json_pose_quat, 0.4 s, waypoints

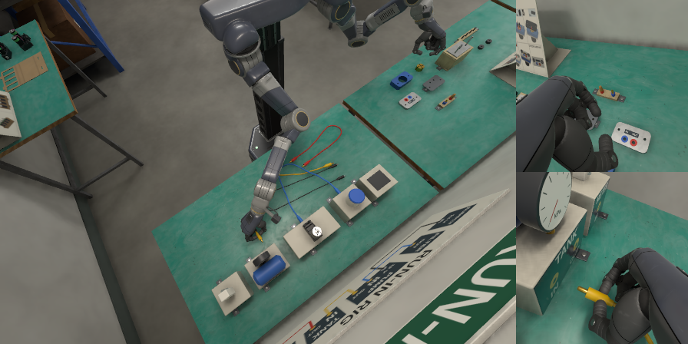R 561 -536 36, 36 -1 -93, -3 -100 0, 2, tips 18 34 106, 19 56 108, 7 45 63, -10 43 56, -22 42 51. L 408 442 229, 25 -27 -93, -73 -69 0, 14, tips 17 -26 107, 17 -67 108, 6 -43 74, -10 -40 66, -22 -39 59. Base. Camera 716 -514 1004, -37 13 -92, 57 81 -11
{"right": {"position": [0.561, -0.536, 0.036], "rotation": [0.003, 0.983, -0.012, 0.185], "gripper": 0.002, "thumb": [0.018, 0.034, 0.106], "index": [0.019, 0.056, 0.108], "middle": [0.007, 0.045, 0.063], "ring": [-0.010, 0.043, 0.056], "little": [-0.022, 0.042, 0.051]}, "left": {"position": [0.408, 0.442, 0.229], "rotation": [0.076, 0.902, -0.388, 0.173], "gripper": 0.014, "thumb": [0.017, -0.026, 0.107], "index": [0.017, -0.067, 0.108], "middle": [0.006, -0.043, 0.074], "ring": [-0.010, -0.040, 0.066], "little": [-0.022, -0.039, 0.059]}, "base": [0.000, 0.000, 0.000]}

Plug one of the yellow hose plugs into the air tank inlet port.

{"right": {"position": [0.571, -0.536, 0.036], "rotation": [0.000, 0.986, -0.001, 0.169], "gripper": 0.000, "thumb": [0.019, 0.047, 0.099], "index": [0.021, 0.042, 0.100], "middle": [0.007, 0.044, 0.064], "ring": [-0.011, 0.043, 0.056], "little": [-0.021, 0.041, 0.051]}, "left": {"position": [0.408, 0.443, 0.229], "gripper": 0.015, "thumb": [0.017, -0.027, 0.106], "index": [0.017, -0.068, 0.108], "ring": [-0.010, -0.040, 0.065], "little": [-0.021, -0.039, 0.059]}}
